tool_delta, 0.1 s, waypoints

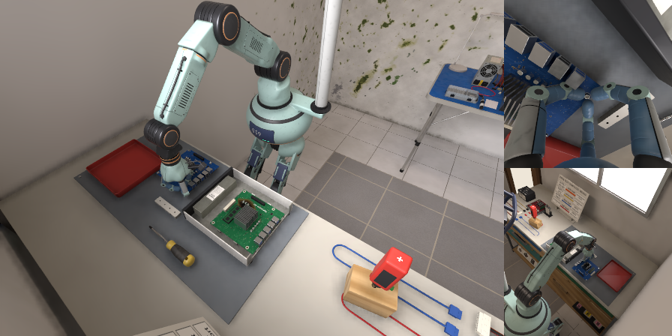R -263 681 553, 0 100 0, -47 0 -88, 12, tips 0 -14 133, 12 7 132, -12 7 133. Base. Camera 703, -2 72 69, 100 3 0

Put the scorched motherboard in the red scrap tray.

R496502500499500500500t500500500i500500500m500500499 B500500500
